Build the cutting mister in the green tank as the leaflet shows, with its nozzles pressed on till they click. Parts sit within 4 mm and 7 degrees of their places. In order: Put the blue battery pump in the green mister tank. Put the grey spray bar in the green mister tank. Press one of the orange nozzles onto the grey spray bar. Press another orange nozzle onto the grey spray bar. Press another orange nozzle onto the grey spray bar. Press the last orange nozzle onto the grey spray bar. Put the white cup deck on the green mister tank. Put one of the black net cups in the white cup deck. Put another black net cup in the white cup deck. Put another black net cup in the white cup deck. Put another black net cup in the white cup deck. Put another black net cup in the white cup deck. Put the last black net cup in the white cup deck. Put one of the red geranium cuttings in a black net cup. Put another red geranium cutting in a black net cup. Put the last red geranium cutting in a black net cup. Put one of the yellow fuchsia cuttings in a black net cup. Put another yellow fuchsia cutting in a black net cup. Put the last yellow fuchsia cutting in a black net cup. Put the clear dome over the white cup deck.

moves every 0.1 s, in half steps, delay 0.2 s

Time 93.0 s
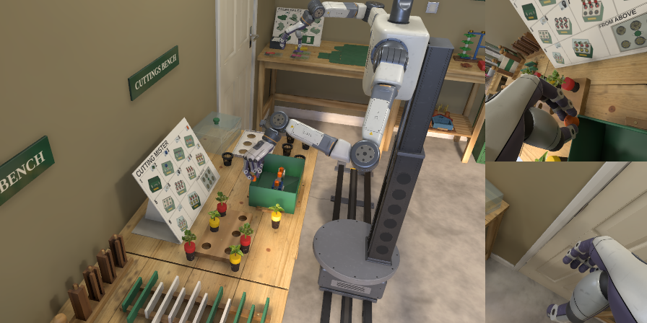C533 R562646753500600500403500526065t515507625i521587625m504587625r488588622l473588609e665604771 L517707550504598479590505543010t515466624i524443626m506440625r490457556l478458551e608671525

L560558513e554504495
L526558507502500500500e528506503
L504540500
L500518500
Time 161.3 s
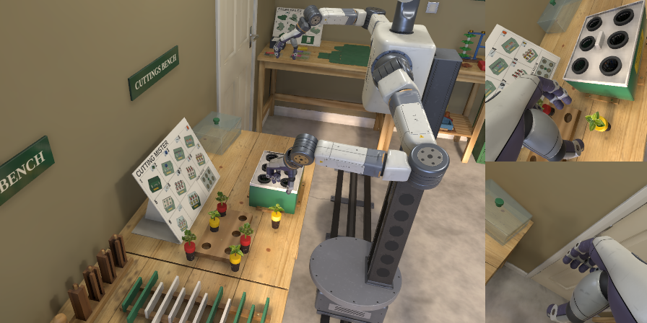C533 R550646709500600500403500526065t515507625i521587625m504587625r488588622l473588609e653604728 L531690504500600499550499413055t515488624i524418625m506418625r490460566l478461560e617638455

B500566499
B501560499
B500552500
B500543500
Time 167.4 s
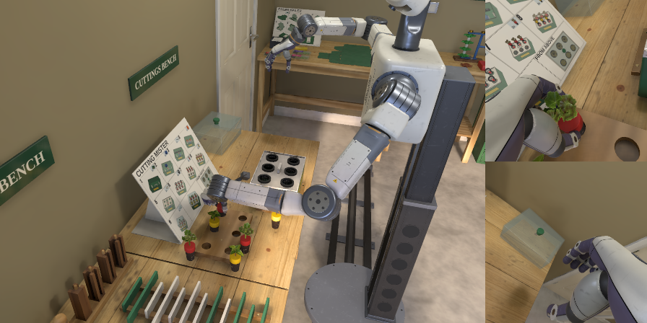C533 R539646669500600500404500526065t515507625i521587625m504587625r488588622l473588609e642605687 L482726526520596517551505414029t515476624i524432625m506432625r490460563l479461557e554669461

L502432508r500500497l500500498
L508422522500498500500r500500497l500500498
L517432556
L526454589500498500500r500499498l500499498
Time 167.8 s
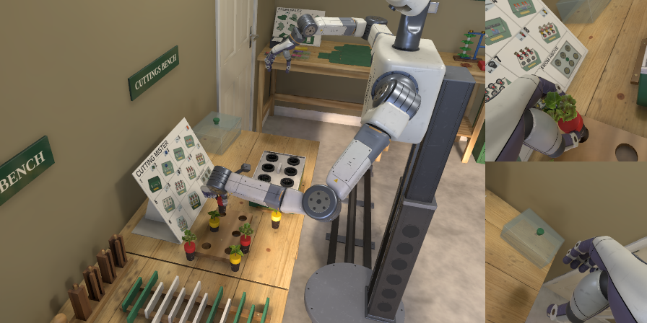C533 R539646669500600500404500526065t515507625i521587625m504587625r488588622l473588609e642605687 L482715528519597517551505414029t515476624i524432625m506432625r491460559l479460554e554666458

L534468611
L534472611500498500500
L540472607500496500500r499499499l500499499
L546470603
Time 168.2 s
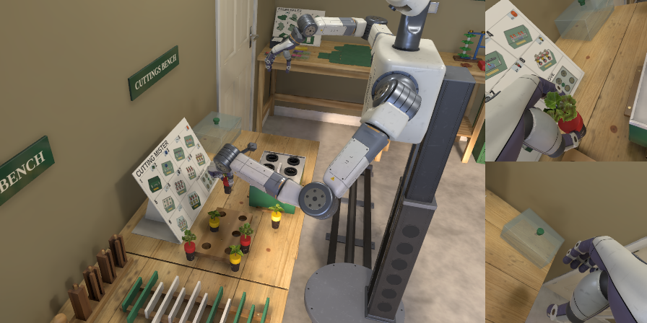C533 R539646669500600500404500526065t515507625i521587625m504587625r488588622l473588609e642605687 L487707544519597517552505415029t515476624i524432625m506432625r491459558l479459552e552667462

L556472599502498500500
L564470593502498500500r500499499
L574470588500496500500
L582470580
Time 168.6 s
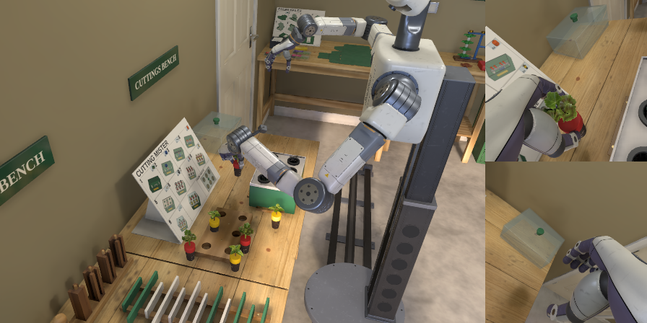C533 R539646669500600500404500526065t515507625i521587625m504587625r488588622l473588609e642605687 L499701567519596518554506416029t515476624i524432625m506432625r490459557l478458551e551671474

L589472572500498500500
L595474566500498498500
L597474562500496498500
L593478560
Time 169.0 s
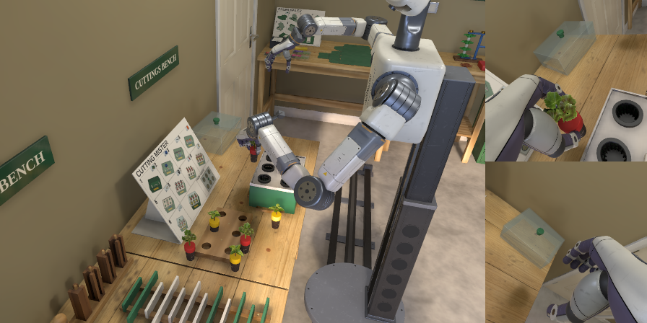C533 R539646669500600500404500526065t515507625i521587625m504587625r488588622l473588609e642605687 L516695582518597518556505417029t515476624i524432625m506432625r490458556l478458551e554675482

L569504545
L539530527
L516532510
hold
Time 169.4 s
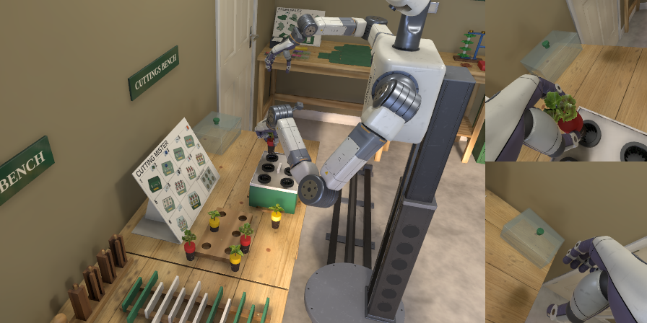C533 R539646669500600500404500526065t515507625i521587625m504587625r488588622l473588609e642605687 L531695591518597518557505418029t515476624i524432625m506432625r490458556l478458551e559679488

hold
hold
hold
L500502500500500502500
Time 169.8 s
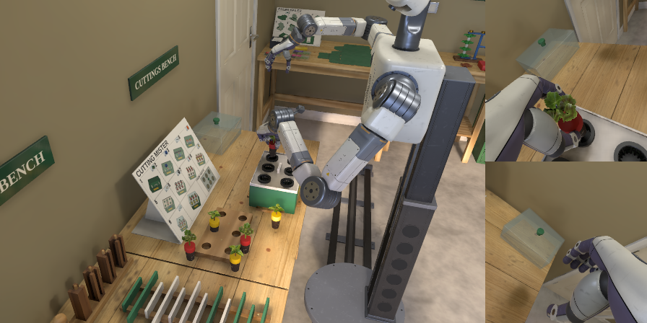C533 R539646669500600500404500526065t515507625i521587625m504587625r488588622l473588609e642605687 L531697591519596519557505418029t515476624i524432625m506432625r490458556l478458551e560680488

L500508500498500502500
L500530500
L500548500
L500556500
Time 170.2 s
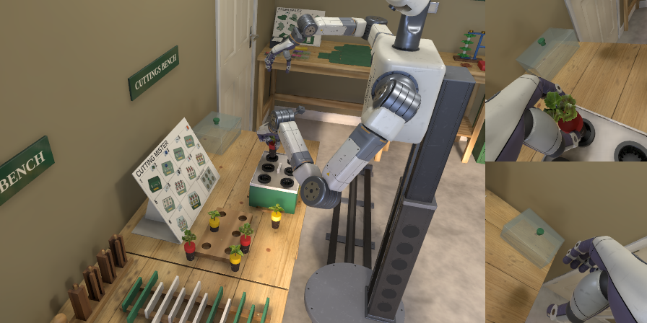C533 R539646669500600500404500526065t515507625i521587625m504587625r488588622l473588609e642605687 L531699591518597518557505418029t515476624i524432625m506432625r490458556l478458551e560680488

L500546500
L500532500
L500520500
hold
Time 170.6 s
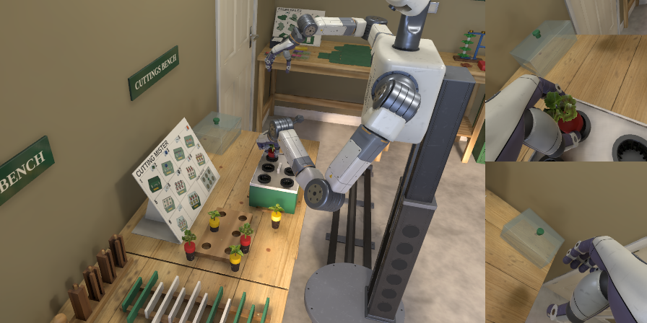C533 R539646669500600500404500526065t515507625i521587625m504587625r488588622l473588609e642605687 L531709591518597518557504418029t515476624i524432625m506432625r490458556l478458551e563682487

hold
hold
L500500500
Lt501492498i500504499m500503499
Lt499500500i500501500m500501500
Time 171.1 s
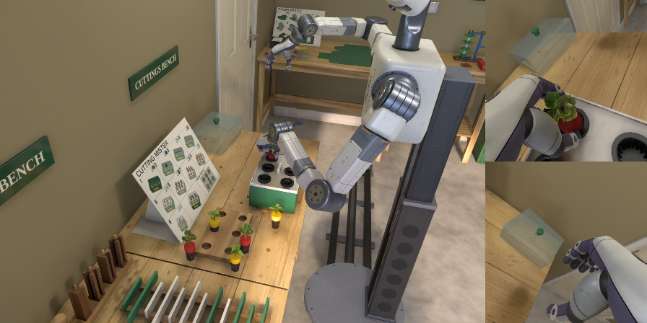C533 R539646669500600500404500526065t515507625i521587625m504587625r488588622l473588609e642605687 L531710591518597518557505418029t515476624i524432625m506432625r490458556l478458551e563682487

Lt500502500i500498500m500498500
Lt500504500i500495500m500496500
Lt500505500i500493500m500492500r500501502l500501501
Lm500492500r500503503l500501503
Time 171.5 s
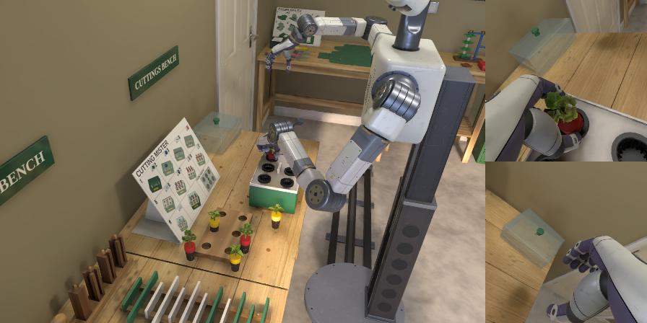C533 R539646669500600500404500526065t515507625i521587625m504587625r488588622l473588609e642605687 L531710591518597518557505418034t515479624i524430625m506430625r490458556l478458551e563682487

Lt500502500m500496500r500501506l500501503
Lr500500504l501502506
L500496500t500511500i500489500m500490500r500500503l501501504
L500490500i500488500m500489500r500500502l501501504
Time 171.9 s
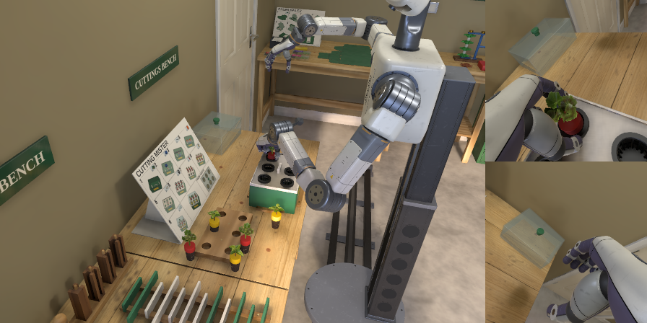C533 R539646669500600500404500526065t515507625i521587625m504587625r488588622l473588609e642605687 L531710591518597518557505418044t515483624i524425625m506423625r490460561l478460554e563682487

L500484500r500500502l500500502
L500482500r500500502
L500480500r500500502l500500501
L500476500
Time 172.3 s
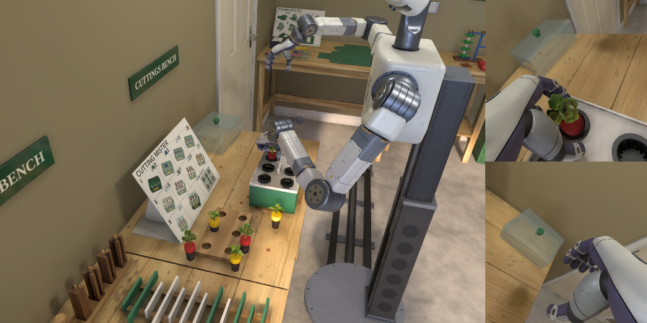C533 R539646669500600500404500526065t515507625i521587625m504587625r488588622l473588609e642605687 L531707591518597518557505418066t515493624i524413625m506413625r490460564l479461559e563682487

L500466500
L500454500
L498440494
L496426482
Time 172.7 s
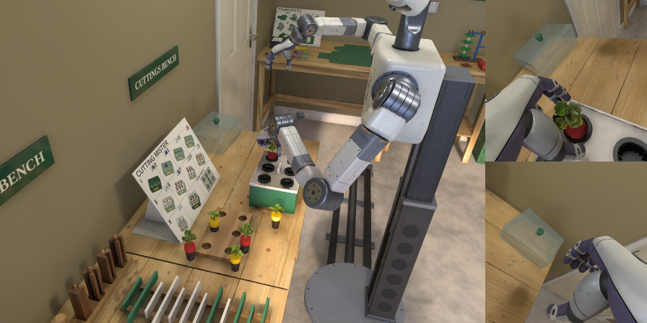C533 R539646669500600500404500526065t515507625i521587625m504587625r488588622l473588609e642605687 L531701591518597518557505418066t515494624i524413625m506413625r490460566l479461560e561681488

L489438456t500501500i500499500m500499500
L480472422500502500500
L474504395500504500500
L472514385500506500500
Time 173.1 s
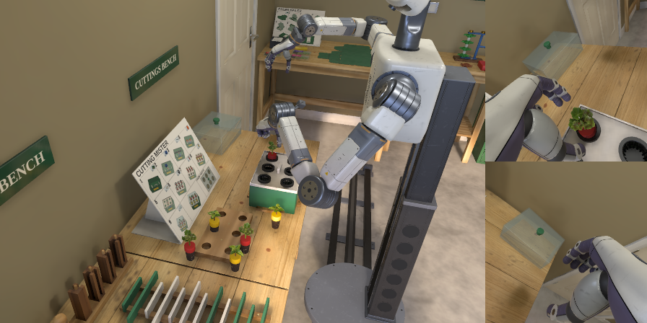C533 R539647669500600500404500526065t515507625i521587625m504587625r488588622l473588609e642605687 L529690583518597518557505418067t515494624i524412625m506412625r490460566l479461560e557678482

L470512385500506500500
L470514387500506498500
L470514387
L472514387500504500500
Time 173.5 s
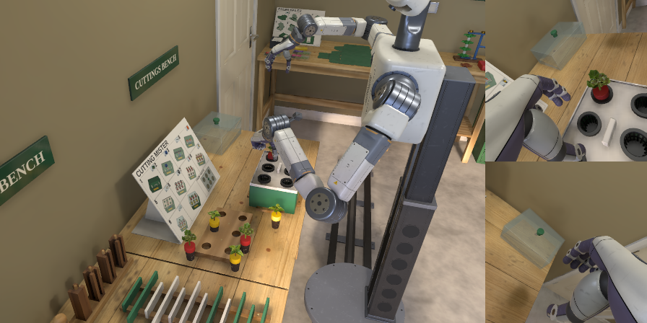C533 R539646669500600500404500526065t515507625i521587625m504587625r488588622l473588609e642605687 L523692560518597517553505416068t515494624i524412625m506412625r490460566l479461560e560673461

L472512385500506500500
L472512385500506500500
L470514387500504500500
L470514389500504500500
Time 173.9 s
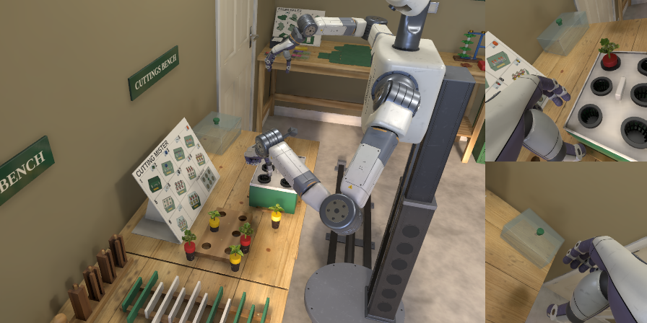C533 R539646669500600500404500526065t515507625i521587625m504587625r488588622l473588609e642605687 L517694538519597517550505414068t515494624i524412625m506412625r490460566l479461560e566664442

L470514389500506498500
L470514385500506498500
L472514385
L472512387500504500500
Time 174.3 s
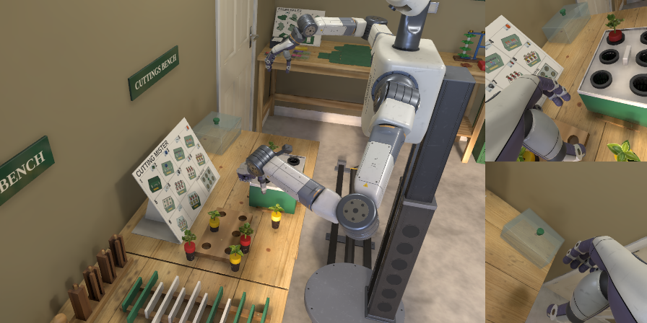C533 R539646669500600500404500526065t515507625i521587625m504587625r488588622l473588609e642605687 L511697515520597517548505412068t515494624i524412625m506412625r490460566l479461560e571653430

L472514389500506500500
L472518391500506500500
L478528410498504500500
L485542442
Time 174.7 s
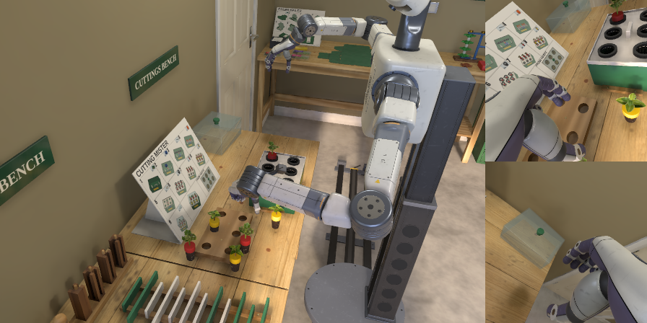C533 R539646669500600500404500526065t515507625i521587625m504587625r488588622l473588609e642605687 L506700493520596517545506411068t515494624i524412625m506412625r490460566l479461560e575647424

L493542472
L498524492500502500500
hold
hold
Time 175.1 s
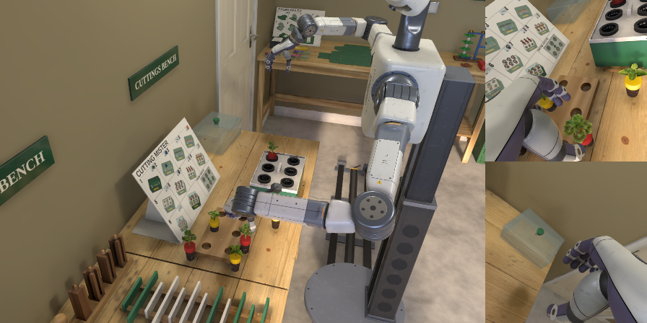C533 R539646669500600500404500526065t515507625i521587625m504587625r488588622l473588609e642605687 L503707485521597516544506410068t515494624i524412625m506412625r490460566l479461560e576648425

hold
L498524502
L496550502498500498500
L498570502
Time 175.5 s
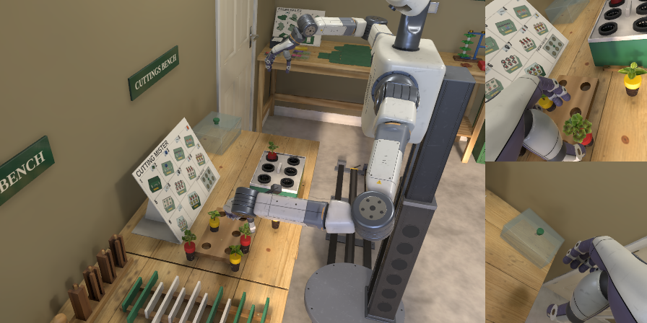C533 R539646669500600500404500526065t515507625i521587625m504587625r488588622l473588609e642605687 L503708485520597516543506410068t515494624i524412625m506412625r490460566l479461560e575649425

L498572500t500494500i500506500m500506500
L500562500t501498500i500501500m500501500
L500548500t501493500i499503500m500503500r500500499l500500499
L500534500t500491500i500510500m500510500r500500501l501500500
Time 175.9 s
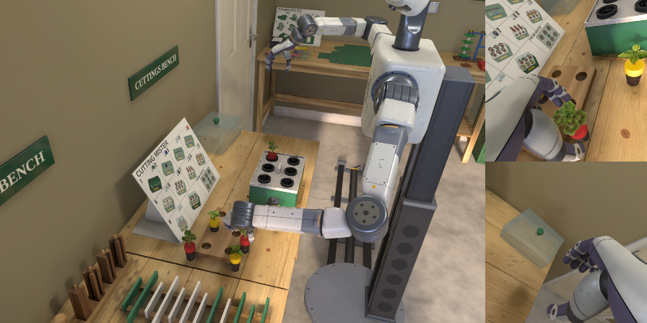C533 R539646669500600500404500526065t515507625i521587625m504587625r488588622l473588609e642605687 L503722485522596515543505410061t515491624i524415625m506415625r490460566l479461560e575656430

L500528502t500498500i500502500m500502500
L500516500t500493499i500504499m500504499r500499499l500500499
Lt500497500i500505500m500505500r500499500l499500500
Lt500497500i500505500m500505500
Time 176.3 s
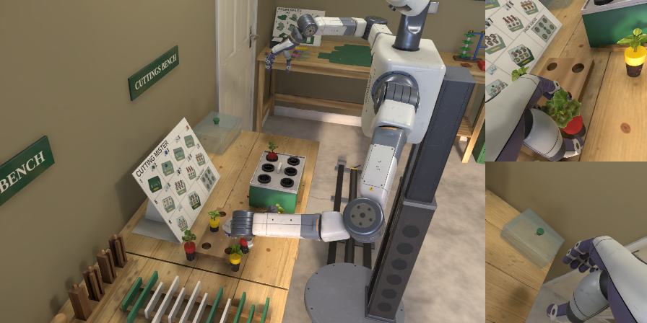C533 R539646669500600500404500526065t515507625i521587625m504587625r488588622l473588609e642605687 L503727485522596515543505410051t515485624i524420625m506419625r490460566l479461559e575659433

Lt500497500i500504500m500504500r500500501l500500501
Lt500496500i500505500m500504500
Lm500504500
Lt500497500i500504500m500504500
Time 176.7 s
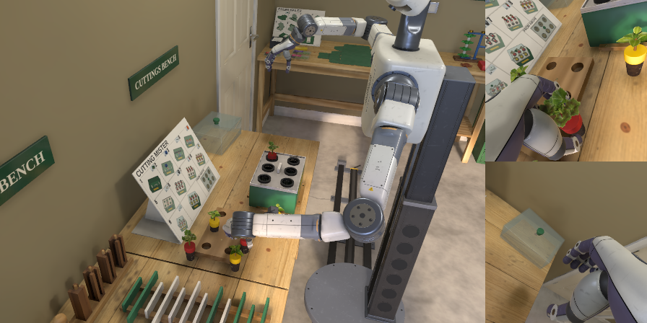C533 R539646669500600500404500526065t515507625i521587625m504587625r488588622l473588609e642605687 L503727485521596515543505410039t515480624i524427625m506426625r490459566l478461560e575659433

Lt500496500i500505500m500504500
Lm500504500
Lt500501500i500499500m500504500
Lt500498500i500501500m500501500
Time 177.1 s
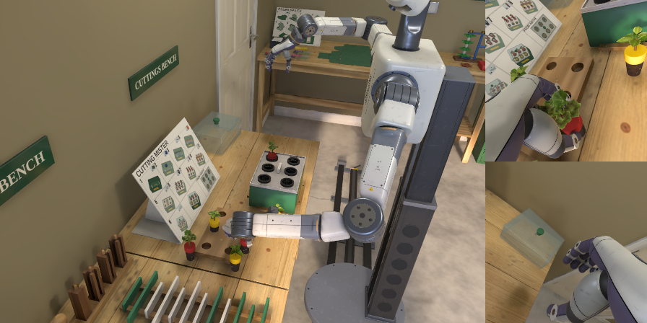C533 R539646669500600500404500526065t515507625i521587625m504587625r488588622l473588609e642605687 L503727485521596515543505410032t515477624i524431625m506431625r490459566l478461560e575659433

Lt500491498i499504499m500502499r500500499l501500498
Lt501486497i499507498m500504498r500500497
L500498500t501489498i499505499m500504499l501500497
L500480500i499506499m500505499r500500497
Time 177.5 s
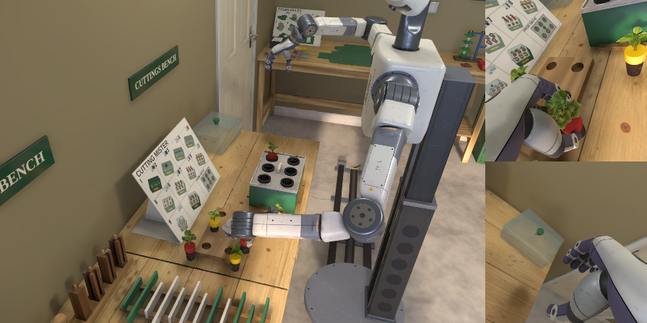C533 R539646669500600500404500526065t515507625i521587625m504587625r488588622l473588609e642605687 L503727485521596515543505410030t515477624i524432625m506431625r490459565l479461559e575659433

L500456502r500500497l501500497
L502432508t501489498r500500497
L506422520r500500497l500500498
L513430552500498500500r500500497l500500498
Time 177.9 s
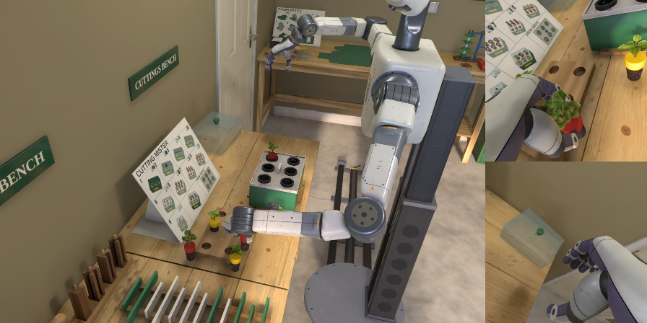C533 R539646669500600500404500526065t515507625i521587625m504587625r488588622l473588609e642605687 L503720486521597515543505410030t515476624i523432625m507432625r490460561l480461555e575656430

L520446584l500500498
L528462605t501488497r499499498l500499498
L526466609502498500500m499505498
L528466609502496500500i500507498r500499498l500499499
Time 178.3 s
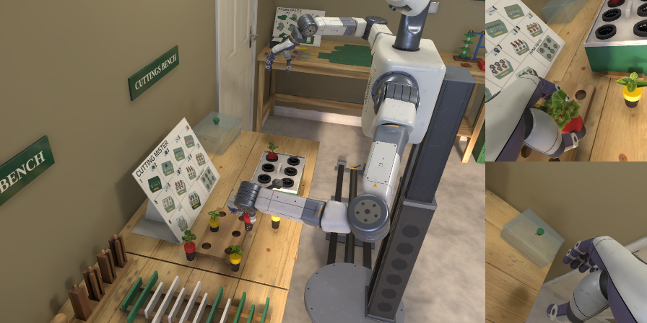C533 R539646669500600500404500526065t515507625i521587625m504587625r488588622l473588609e642605687 L507708500521597515544504410030t515476624i523432625m507432625r490459558l479461553e574654429

L526464607t501488497m500506498r500499499l500499499
L528464607500498500500
L528464609500498500500t501486497r500499499l500499499
L528466609500496500500r500499499
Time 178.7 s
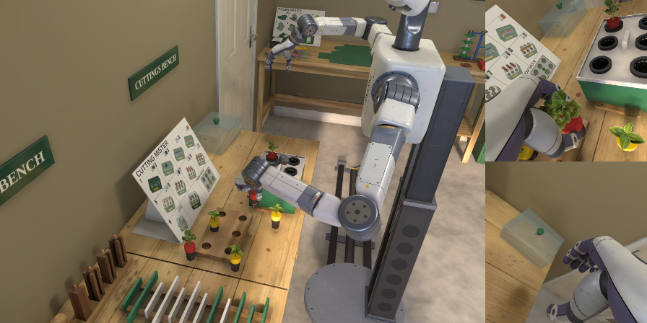C533 R539646669500600500404500526065t515507625i521587625m504587625r488588622l473588609e642605687 L513701521521597516546505411029t515476624i524433625m506432625r490458557l478459551e570658435

L528464609t502486497
L528464609502498500500
L526464607502498500500
L528466607502496500500
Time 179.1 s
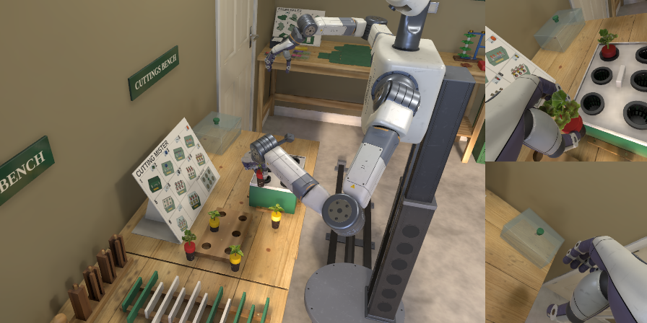C533 R539646669500600500404500526065t515507625i521587625m504587625r488588622l473588609e642605687 L518694543520597516547505412029t515476624i524432625m506432625r490458556l478459551e563665446

L526468605
L526488605500498500500
L524514595500498500500
L517542562
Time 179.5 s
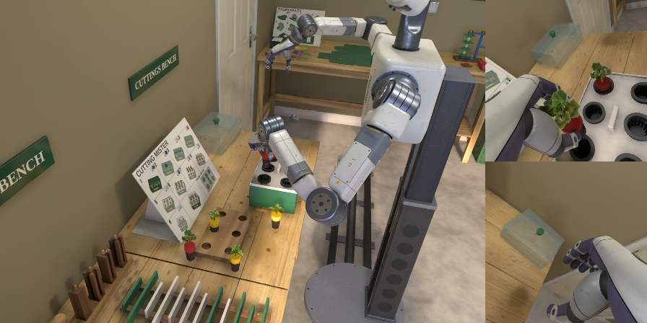C533 R539646669500600500404500526065t515507625i521587625m504587625r488588622l473588609e642605687 L524689564520596517549505413029t515476624i524432625m506432625r490458556l478459551e556672464

L507552528
L502538504
hold
L500502498
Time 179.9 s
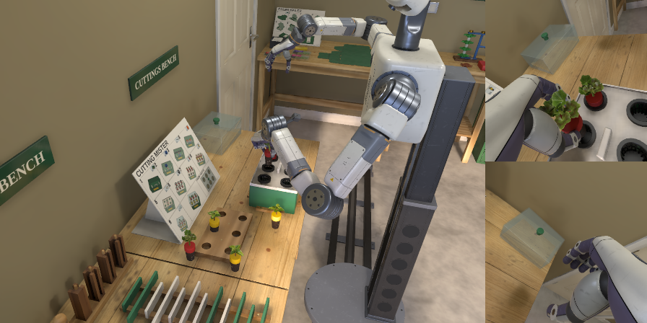C533 R539646669500600500404500526065t515507625i521587625m504587625r488588622l473588609e642605687 L526697573520596517550505413029t515476624i524432625m506432625r490458556l478459551e558675470

hold
hold
L500500502498500500500
L502506502496500502500
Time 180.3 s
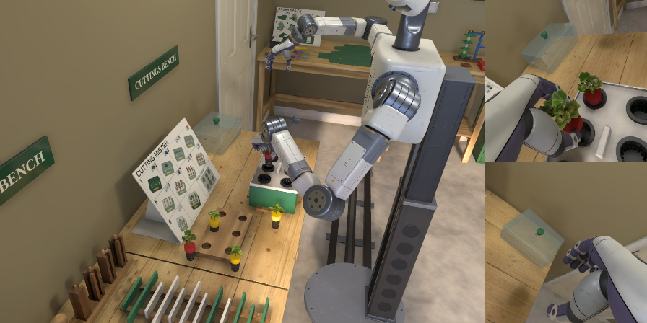C533 R539647669500600500404500526065t515507625i521587625m504587625r488588622l473588609e642605687 L526697573520596517550505413029t515476624i524432625m506432625r490458556l478459551e558676470

L502526502
L502548500
L500556500
L500548500
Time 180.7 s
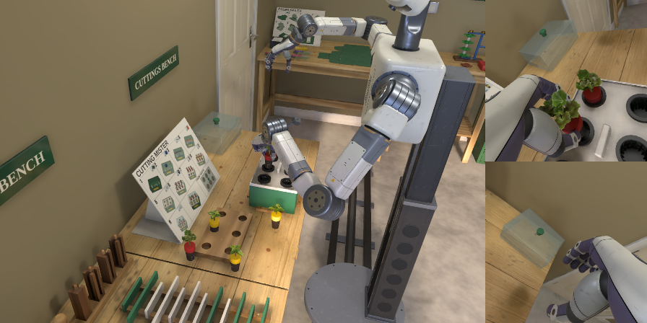C533 R539646669500600500404500526065t515507625i521587625m504587625r488588622l473588609e642605687 L526702573519597515550504413029t515476624i524432625m506432625r490458556l478459551e560676470

L500532500
L500518500
L500508500
hold
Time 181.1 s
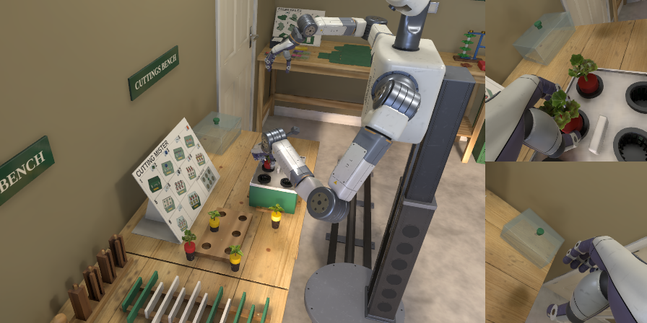C533 R539646669500600500404500526065t515507625i521587625m504587625r488588622l473588609e642605687 L526709573519597516550504413029t515476624i524432625m506432625r490458556l478459551e562678470

hold
Lt501493499i499504499m500503499
Lt500501500i500501500m500501500
Lt500502500i500498500m500498500
Lt500503500i500495500m500495500
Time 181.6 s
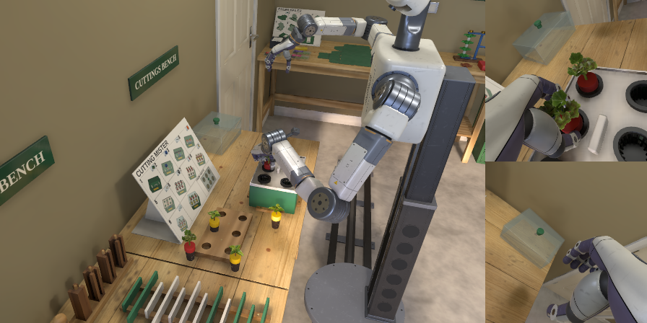C533 R539646669500600500404500526065t515507625i521587625m504587625r488588622l473588609e642605687 L526710573519597516550504413030t515477624i524432625m507432625r490458556l478459551e562678470

Lt500505500i500492500m500492500r500501502l500501501
Lt500504500i500494500m500493500r500503503l501502505
Lt500502500m500495500r500502506l500501504
Lm500499500r500501504l500501503
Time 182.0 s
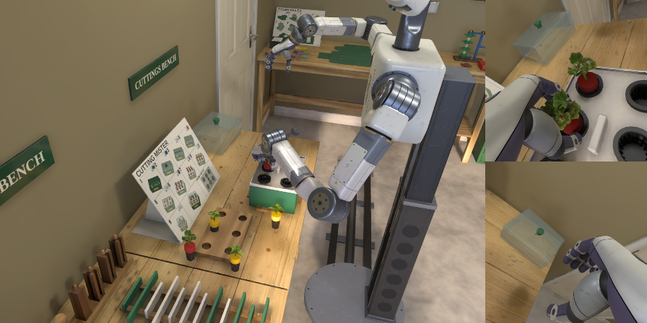C533 R539646669500600500404500526065t515507625i521587625m504587625r488588622l473588609e642605687 L526710573519597516550504413041t515481624i524426625m507426625r490458557l478459551e562678470

L500496500t500511500i499489500m500490500l500501504
L500490500m500490500r500500502l501501504
L500484500r500500502
L500480500i500497500r500500502
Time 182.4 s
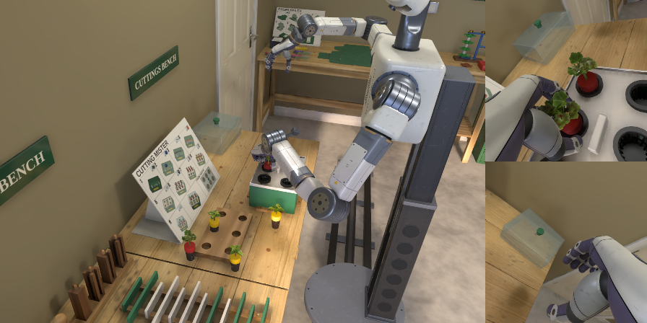C533 R539646669500600500404500526065t515507625i521587625m504587625r488588622l473588609e642605687 L526709573519597516550504413056t515488625i524418625m507418625r490460562l478461557e562678470

L498478500r500500502l500500501
L498474500r500500502
L500462500
L500446502
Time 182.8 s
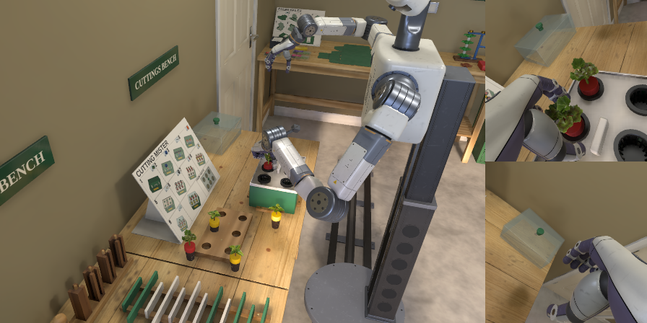C533 R539646669500600500404500526065t515507625i521587625m504587625r488588622l473588609e642605687 L526705573519597516550504413066t515493624i524413625m507413625r490460565l479461559e560677470

L494434492500498500500
L481432474500494500500
L463452445500490500500t500501500i500499500m500499500
L446480421500486500500
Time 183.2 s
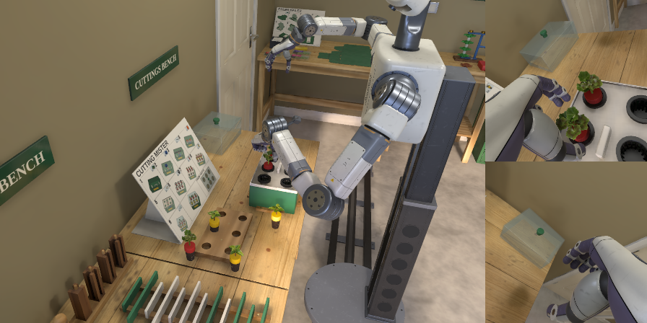C533 R539646669500600500404500526065t515507625i521587625m504587625r488588622l473588609e642605687 L525694572519597516551504414066t515494624i524413625m507413625r490460565l479461560e557674469

L436504403500484498500
L430512397500482498500
L430514397500480500500
L430512399500480500500e523478442
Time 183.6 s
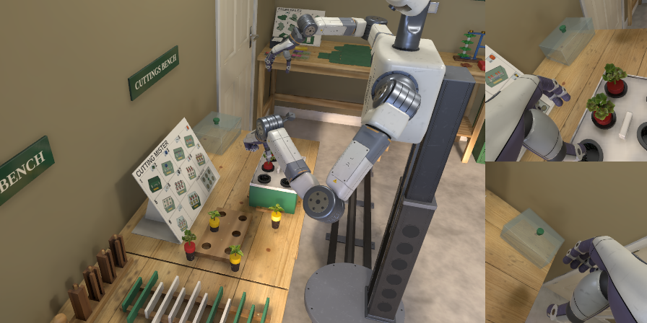C533 R539646669500600500404500526065t515507625i521587625m504587625r488588622l473588609e642605687 L514691556518597518559504419067t515494624i524412625m507412625r490460565l479461560e558669457

L432512399500482500500
L432512401500482500500
L432514399500482500500
L432512401500482500500
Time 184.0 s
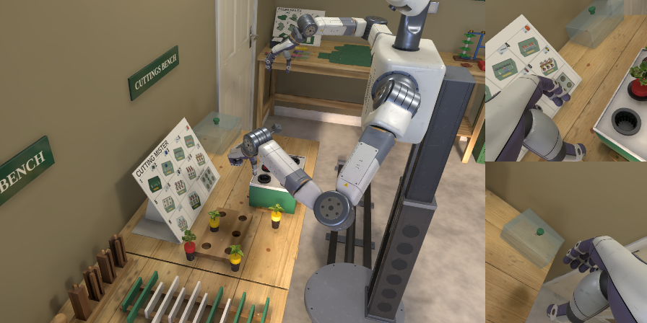C533 R539646669500600500404500526065t515507625i521587625m504587625r488588622l473588609e642605687 L500693536515597520569504428067t515494624i524412625m507412625r490460565l479461560e562664446

L432512399500482500500
L432512399500480500500
L432512399500480500500
L430512399500480500500
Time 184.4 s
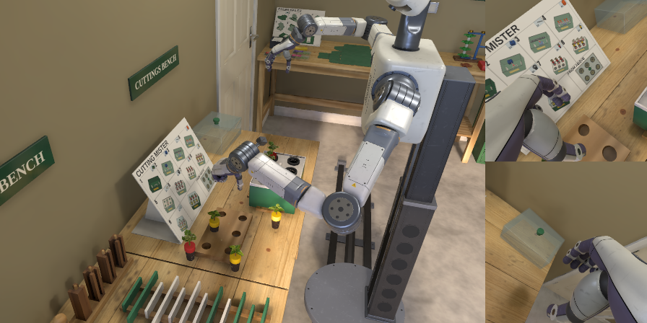C533 R539646669500600500404500526065t515507625i521587625m504587625r488588622l473588609e642605687 L487695516513597522577504437067t515494624i524412625m507412625r490460565l479461560e563659439

L432512401500482502500
L432512401500482502500
L432512401500482500500
L432514401500482500500
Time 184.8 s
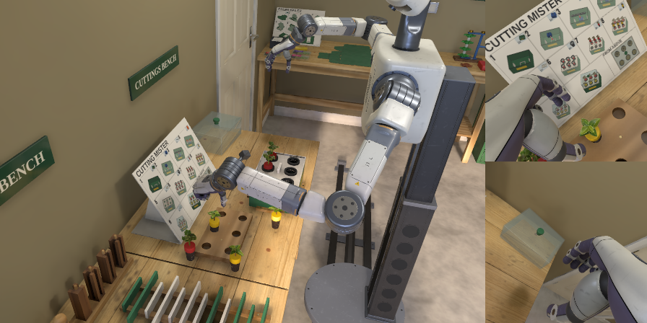C533 R539646669500600500404500526065t515507625i521587625m504587625r488588622l473588609e642605687 L472698496509597524585505448067t515494624i524412625m507412625r490460565l479461560e562656438

L444526417500484500500
L463542445498490500500
L483544476498494500500
L494526492
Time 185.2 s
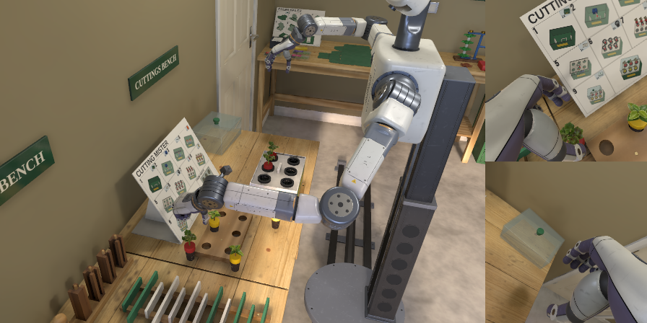C533 R539646669500600500404500526065t515507625i521587625m504587625r488588622l473588609e642605687 L460702478507596526590505458067t515494624i524412625m507412625r490460565l479461560e558656441

hold
hold
hold
L500526500
